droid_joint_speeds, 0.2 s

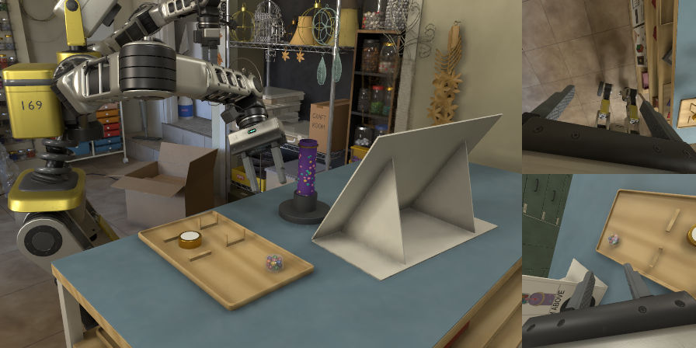R joints 122 66 -128 116 -111 101 -9, 398 -426 142, 7 -59 -80, -80 44 -40, 49. L joints 127 40 -98 98 -60 102 -121, 403 169 313, 0 0 -100, 0 -100 0, 110. Torso joints 377. Base. Camera 119 -1213 441, 30 90 -32, 95 -31 2

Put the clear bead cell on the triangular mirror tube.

[-0.02, 0.42, 0.07, -0.32, 0.19, -0.25, -0.14, 0.55, 0.00, 0.00, 0.00, 0.00, 0.00, 0.00, 0.00, 0.00, 0.000, 0.000, 0.000, 0.00]
